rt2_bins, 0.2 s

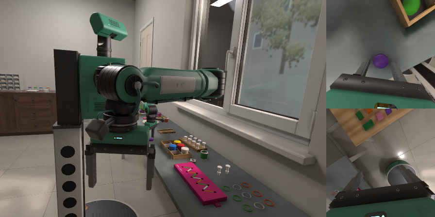R 79 -682 263, 1 -1 -100, -95 32 -1, 110. L 383 208 23, 1 0 -100, -69 -72 -1, 62. Base. Camera 42 -1041 494, 32 93 -19, 95 -31 6

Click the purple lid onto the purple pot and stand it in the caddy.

0 128 128 128 128 128 128 0 128 128 123 128 128 128 112 128 128 128
